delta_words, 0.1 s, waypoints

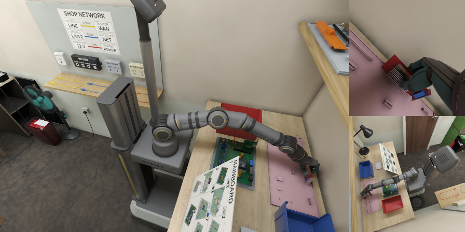R 605 789 431, 20 98 -7, 93 -21 -29, 8, tips 12 29 104, 20 50 105, 5 50 105. Base. Camera 839, -2 69 72, 100 3 0

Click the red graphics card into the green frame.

R up 4 tipaway 0 close 8t503526489i497490495m499487494 B500501500
